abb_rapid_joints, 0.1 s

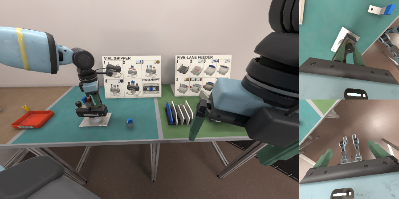R joints 132 21 -63 114 -66 113 -79, 359 -67 1085, 0 0 -100, 0 -100 0, 110. L joints 1 128 19 103 120 -70 156, 479 416 956, -1 0 -100, -73 -68 0, 25. Torso joints 356. Base. Camera 212 32 1270, 74 30 -61, 37 -93 0
T_ROB_R: MoveAbsJ [132.2,21.0,-63.2,114.2,-65.9,112.5,-79.2], vmax, fine, tool0;
T_ROB_R: g_MoveTo 110.0;
T_ROB_L: MoveAbsJ [1.5,128.0,18.9,103.0,120.3,-69.6,156.1], vmax, fine, tool0;
T_ROB_L: g_MoveTo 24.7;
Set_torso [355.7];
Set_base [0.0,0.0,0.0];

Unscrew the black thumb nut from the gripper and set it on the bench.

T_ROB_R: MoveAbsJ [132.2,20.9,-63.2,114.1,-65.9,112.5,-79.2], vmax, fine, tool0;
T_ROB_L: MoveAbsJ [1.8,128.5,18.1,103.0,120.8,-68.9,161.2], vmax, fine, tool0;
T_ROB_L: g_MoveTo 0.0;
